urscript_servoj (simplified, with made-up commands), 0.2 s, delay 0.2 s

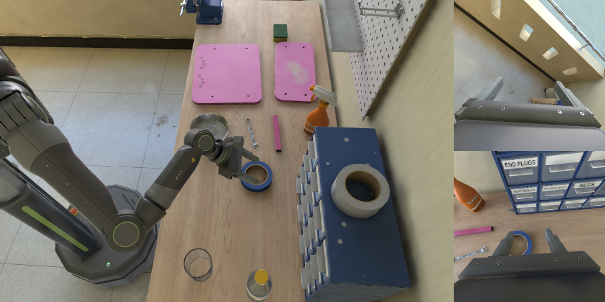R joints 4 54 105 16 -77 -122, 512 -572 155, 52 -52 -68, -71 -71 0, 66. L joints 21 115 94 -97 81 84, 458 625 546, 48 48 -73, 88 -32 36, 110. Torso joints 829. Camera 161 -888 1002, 33 42 -84, 75 -66 -3
right: servoj([0.0700, 0.9370, 1.8407, 0.2738, -1.3506, -2.1215])
right: rq_move(102)
left: servoj([0.3595, 2.0088, 1.6451, -1.6909, 1.4206, 1.4670])
left: rq_move(0)
set_torso([0.829])

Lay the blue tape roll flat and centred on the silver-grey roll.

right: servoj([0.0388, 0.7486, 1.7005, 0.1145, -1.1895, -2.1885])
